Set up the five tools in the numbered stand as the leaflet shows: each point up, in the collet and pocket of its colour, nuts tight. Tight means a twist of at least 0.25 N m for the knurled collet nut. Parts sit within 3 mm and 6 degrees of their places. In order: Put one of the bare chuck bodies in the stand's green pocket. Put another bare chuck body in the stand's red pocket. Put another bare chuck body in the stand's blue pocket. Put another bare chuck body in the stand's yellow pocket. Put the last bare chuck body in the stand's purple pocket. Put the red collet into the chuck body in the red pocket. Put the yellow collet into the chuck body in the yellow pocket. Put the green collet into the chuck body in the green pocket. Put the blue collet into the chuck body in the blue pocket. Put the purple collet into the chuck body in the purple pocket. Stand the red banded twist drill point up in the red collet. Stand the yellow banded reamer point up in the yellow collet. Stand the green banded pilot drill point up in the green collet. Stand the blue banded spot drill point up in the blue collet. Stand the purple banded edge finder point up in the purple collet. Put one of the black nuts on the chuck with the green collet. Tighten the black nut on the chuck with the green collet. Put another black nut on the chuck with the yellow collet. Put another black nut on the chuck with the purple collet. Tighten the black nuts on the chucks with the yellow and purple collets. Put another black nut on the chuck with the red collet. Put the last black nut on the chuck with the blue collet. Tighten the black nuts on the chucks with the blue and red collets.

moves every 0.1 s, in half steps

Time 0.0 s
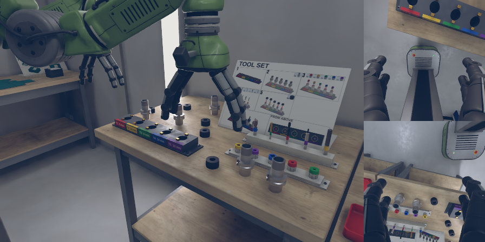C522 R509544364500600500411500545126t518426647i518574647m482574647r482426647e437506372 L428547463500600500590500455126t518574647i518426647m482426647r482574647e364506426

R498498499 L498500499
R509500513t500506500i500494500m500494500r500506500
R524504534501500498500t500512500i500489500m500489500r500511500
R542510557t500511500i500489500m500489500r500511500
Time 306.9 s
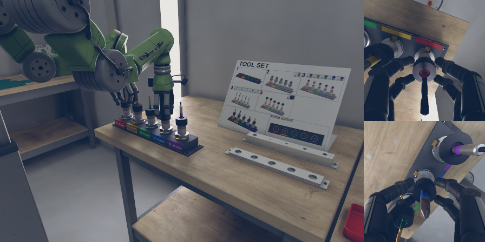C522 R482580464500600500497500400035t519475647i518525646m482525646r482475647e453526393 L436580505500600500406500533035t518526647i518475647m482475646r482526647e380531453

R499500497501394498500 L500498500500392500500
R499498497501392498500 L498500499498394499500
R499498497500392500500 L498498499500394500500
R500498500500394500500 L499498497500392500500
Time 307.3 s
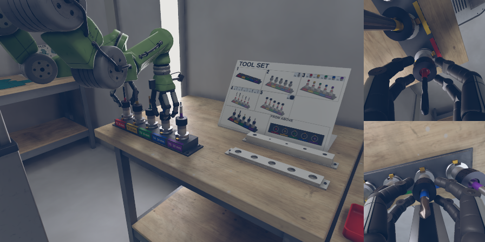C522 R482580464500600500568500427035t519475647i518525646m482525646r482475647e453524393 L436580505500600500410500457035t518526647i518475647m482475646r482526646e381532453

R501500498500392500500 L499498497500392500500
R499500497502392501500t500503500i500498500m500498500r500503500 L498500499500394500500t500497500i500503500m500502500r500497500
R499498497502392501500t500509500i500492500m500492500r500508500 L499500497500392500500t500491500i500509500m500508500r500492500
R499498497500400500500t500511500i500488500m500489500r500512500 L499498497500400500500t500488500i500512500m500511500r500488500
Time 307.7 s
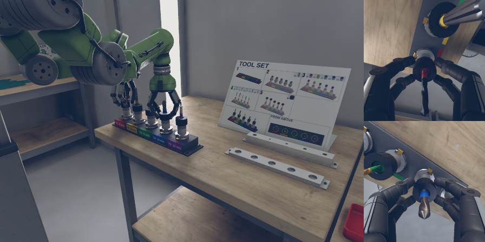C522 R482580464500600500600500497029t519478647i518523646m482523646r482478647e452521392 L436580505500600500467500406029t518522647i518478647m482477646r482523647e381533453

R498498499500436500500t500502499i500497499m500497499r500503499 L499498497500436500500t500497499i500505499m500504499r500496499
Rt499506497i500491496m500491496r500510496 Lt500494497i500511495m500512496r500490496
Rt499511495i500483493m500483493r500518492 L498500499500496500500t500487494i500520490m500520491r500481491
R501498498500500500500t499510496i500484494m500485494r500516494 Lt500485493i500522489m500523489r500478490
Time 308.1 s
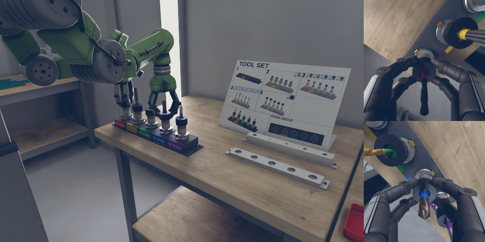C522 R482580464500600500597500525019t519483646i518518646m482518645r482482646e452521392 L436580505500600499495499400019t518518646i518483646m482482646r482518646e381534454

Rt500511496i500483494m500483494r500517494 Lt500491496i500514494m500514494r500486494
Rt500509496i500487495m500486495r500514494 L499496497t500491496i500514494m500514494r500485494
R498498499500508500500t500510496i500486495r500515494e501486503 L499496497503508499500i500514495m500514495e502502501
R498498499500544500500 L499496497503546499500
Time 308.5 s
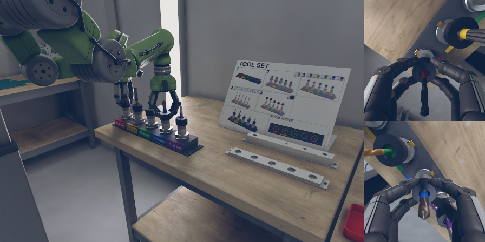C522 R482580464500600500597500523018t519483646i518517645m482517645r482483646e453519393 L436580505500600500493500400018t519517645i518483645m482483645r482518646e381534453

R499498497500582500500 L499496497500586500500i500515494
R499498497500602500500t499511496i500484494m500484494r500517493 L499496497500606500500t500490496i500517493m500516493r500483493
R498498499500606500500t499513495i500482493m500482493r500519492 L498496499500610500500t500489496i500519492m500519492r500481492
R499498497501606498500t499514494i500479491m500479491r500522490 L499496497500610500500t499487495i500522491m500521491r500478491
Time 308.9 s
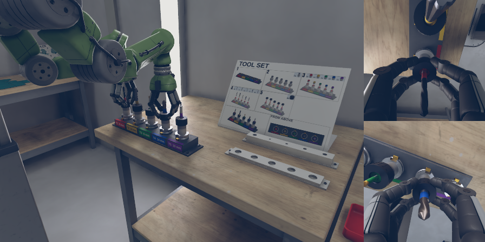C522 R482580464500600500591500458018t519484646i518517645m482518645r482483646e453521393 L436580505500600500431500428018t519517645i518483646m482483645r482518645e381533453

R499498497500606500500t499515493i500478490m500478490r500523489 L499496497500610500500t499486494i500523490m500522490r500477490
R499498497500606500500 L500496500500610500500
R499498497500606500500r500522490 L498496499500610500500
R499498497500606500500 L498496499500610500500
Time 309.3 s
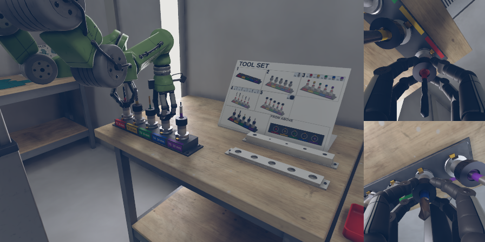C522 R482580464500600500535500406017t519484645i518517645m482517645r482483645e453523393 L436580505500600500400500500017t519517645i518484646m482483645r482518645e381532453

R499498497500606500500 L499496497500610500500
R499498497500606500500 L499496497501612498500
R498498499500606500500 L501496498501612498500
R498498499500606500500 L500496500500610500500
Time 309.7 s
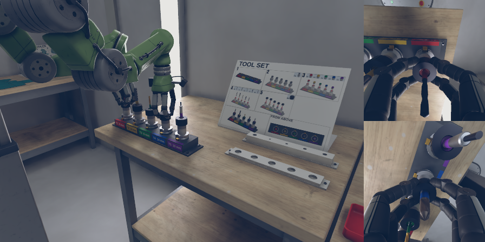C522 R482580464500600500459500409017t519484645i518517645m482517645r482483645e453526393 L436580505500600500431500573017t519517645i518484646m482483645r482518645e380531453

R499498497500606500500 L500496500500610500500
R498498499500606500500 L499496497500610500500
R498498499500606500500 L499496497500610500500
R499496497500606500500 L501496498501612498500
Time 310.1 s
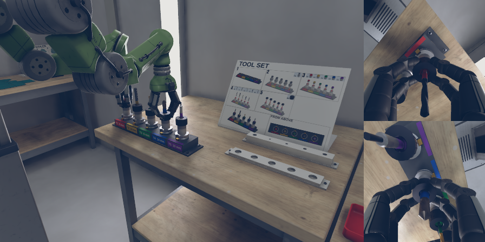C522 R482580464500600500407500463017t519484645i518517645m482517645r482483645e453528393 L436580505499600500505500600017t519517645i518484646m482483645r482518645e380529453

R499498497500606500500 L501496498501610498500
R498498499500606500500 L499496497500610500500
R498498499500606500500 L499496497500610500500t499489496i501519492m501518493r501481492
R499498497502606501500 L499496497501612498500t499491497i501516493m501515494r501483493
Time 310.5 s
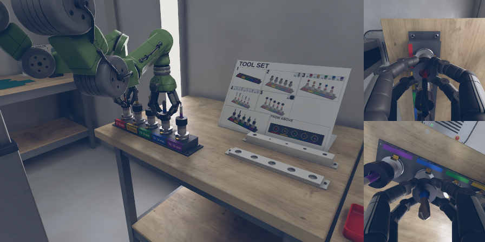C522 R482580464500600500408501539017t519484645i518517645m482517645r482483645e453529393 L436580505500600500575501566017t519516645i518483646m482484645r482518645e380527453

R499496497502606501500 L501496498501612498500t499490496i501519492m501517493r501480492
R498498499500606500500 L500498500500612500500t498488495i501523489m501519491r501478490
R498498499500606500500t500512495i500483493m500482493r500519492 L500496500500606500500t497487494i500525489m500519491r500478490
R498498499500608500500t500514494i500480491m500479491r500521490 L499496502503570499500
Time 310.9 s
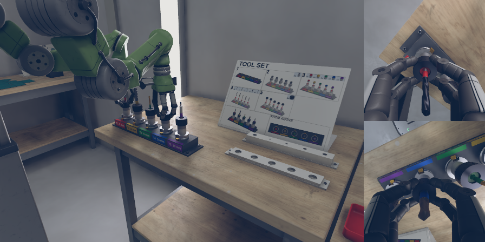C522 R482580464500600500461500592018t519483645i518516645m482517645r482483645e453531394 L436580504499600499600501495017t523514645i518481646m482488645r482515644e380525452

R499498497499608502500t500515494m500478490r500522490 L501496503503532499500
R498498499500608500500i500480491
R498498499500602500500
R499498497502568501500
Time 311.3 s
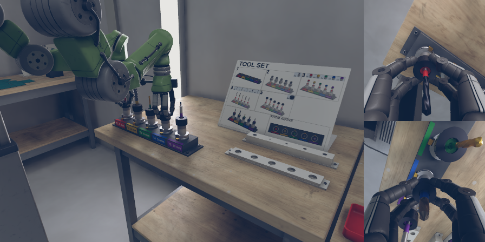C522 R482580464500600500533500594018t519483646i518516645m482518645r482484645e453532394 L436580504499600499599501485016t525513644i518481646m482489644r482515644e380525452

hold
R498498499500514500500
hold
hold
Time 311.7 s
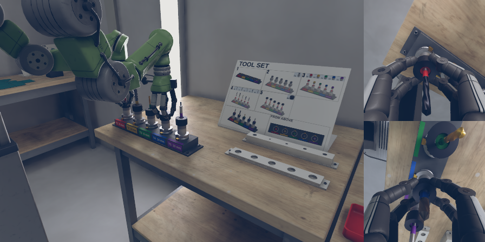C522 R482580464500600500541500591018t519483646i518516645m482518645r482484645e453532394 L436580504499600499599501485017t525513644i518481646m482489644r482515644e380525452

R498496499t500512495i500484494m500483493r500516493 Lt495491496i501520492m501511494r501485494
R498494499t500504498i500495498m500494498r500506498 L503492503t498497499i500507498m500504498r500495498
Rt500499500i500501500m500501500r500499500 Lt500501500i500500501m500499500r500501500
Rt500499500 Lt499502500i500499500m500499500
Rt500499500i500502500m500501500r500498500 Lt498503500m500497500r500502500
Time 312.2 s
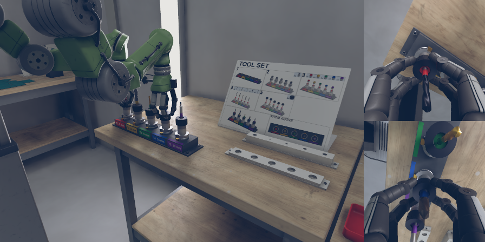C522 R482580464500600500544500590022t519480646i518518646m482520646r482482646e453532394 L436580504500600500599500483023t526515645i518477647m482488645r482516645e380525452

R499496497t500499500i500502500m500501500r500498500 Lt498503500i500499499m500496500r500502500
Rt500496500i500505500m500504500r500495500 L497498501t498506500i500498499m500491500r500506500
Rt499495500i500505500m500505500r500494500 Lt497509501i500497499m500487501r500506501
Ri500506500r500494500 Lt495509501i500497499m500485501r500506501
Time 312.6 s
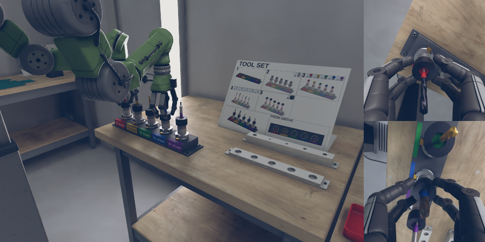C522 R482580464500600500546500589032t519476646i518523646m482524646r482477646e453532394 L436579505500600500598500481034t523523646i518474646m482478645r482522645e380525452

R498498499i500503501m500502501r500497501e503514505 L498498499t496504501i500499500m500489501r500504501e501514503
R500478500e504510508 L499484497t497501501i500501500m500497501r500503501e501510503
R501454498e502504507 L499466497m500502501e503494503
R501426498 L499444497
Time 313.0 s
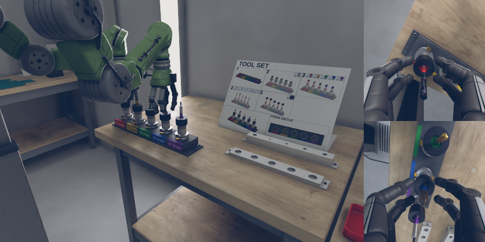C522 R482573464500600500546500589035t518475646i518526647m482525647r482474647e454533395 L436575505500600500598500481036t519526647i518474646m482473647r482525646e380525453

R499414497t500497501i500502500m500503500r500498500 L497432497
R496420501t500492501i500508500m500508500r500492500 L499422497
R496436501t500488500i500512500m500512500r500488500 L499424496t500503500i500498500m500498500r500503500
R495446503m500510500 L488430486t500508500i500492500m500492500r500509500
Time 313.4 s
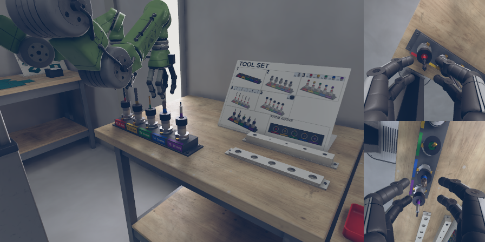C522 R481558464500600500546500589053t518465647i518534647m482534647r482466647e454525397 L436559504500600501598500481038t519527647i518473646m482473647r482526646e381519454

R492448506 L472438468t500512500i500488500m500488500r500513500
R487450509 L453452448
R482452509 L440468431
R482460511 L431486424
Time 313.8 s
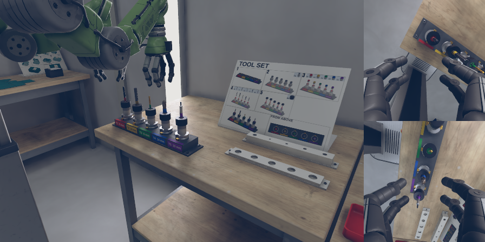C522 R479548466500600500546500589060t518462646i518538647m482538647r482463647e454514399 L426550493501600501598499481059t519538647i518463646m482463647r482538646e373513446

R484468512e500462508 L433498425e459496464
R486476510e498468506 L449516442
R491484510e499480504 L468528463
R494492506e499496504 L483524480e474486477
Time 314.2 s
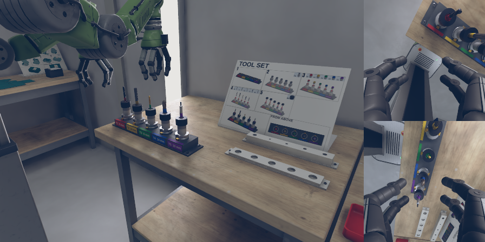C522 R476543469500600500546500589060t518462646i518538647m482538647r482463647e454508400 L416553483500600501598500481060t519538647i518462646m482462647r482538646e361517436

hold
hold
hold
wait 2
L499500497
